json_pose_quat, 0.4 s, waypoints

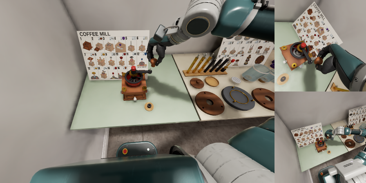R 461 -108 243, 0 1 -100, 88 47 1, 23, tips 15 28 124, 23 67 126, 6 66 125, -10 43 56, -22 41 51. Base. Camera 122 -8 517, 54 -4 -84, -7 -100 0
{"arm": {"position": [0.461, -0.108, 0.243], "rotation": [0.003, -0.513, -0.859, -0.006], "gripper": 0.023, "thumb": [0.015, 0.028, 0.124], "index": [0.023, 0.067, 0.126], "middle": [0.006, 0.066, 0.125], "ring": [-0.010, 0.043, 0.056], "little": [-0.022, 0.041, 0.051]}, "base": [0.000, 0.000, 0.000]}

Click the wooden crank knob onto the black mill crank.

{"arm": {"position": [0.452, -0.093, 0.241], "rotation": [0.003, -0.501, -0.865, -0.007], "gripper": 0.009, "thumb": [0.017, 0.048, 0.118], "index": [0.022, 0.056, 0.122], "middle": [0.005, 0.057, 0.121], "little": [-0.021, 0.041, 0.052]}}
